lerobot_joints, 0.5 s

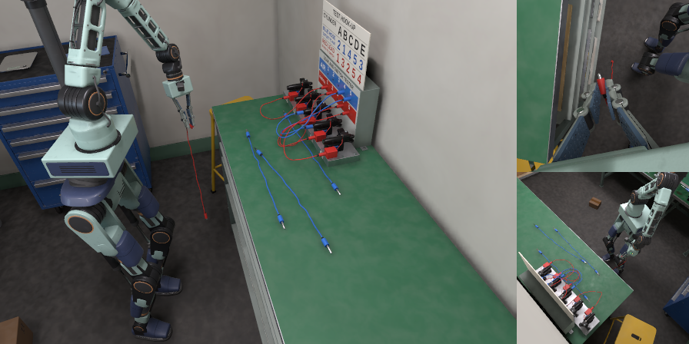R joints -74 29 -15 125 -11 32 119, 262 290 939, 16 -18 -97, -75 -66 0, 11. Torso joints 428. Base. Camera 669 -1027 1772, -8 76 -64, 100 6 -6
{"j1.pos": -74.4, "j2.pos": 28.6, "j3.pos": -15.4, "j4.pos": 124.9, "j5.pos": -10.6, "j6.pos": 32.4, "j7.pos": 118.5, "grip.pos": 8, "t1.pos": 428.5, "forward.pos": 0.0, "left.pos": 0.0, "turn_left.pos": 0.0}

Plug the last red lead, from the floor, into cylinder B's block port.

{"j1.pos": -74.4, "j2.pos": 28.6, "j3.pos": -15.4, "j4.pos": 124.9, "j5.pos": -10.6, "j6.pos": 32.4, "j7.pos": 118.5, "grip.pos": 0, "t1.pos": 428.5, "forward.pos": 0.0, "left.pos": 0.0, "turn_left.pos": 0.0}
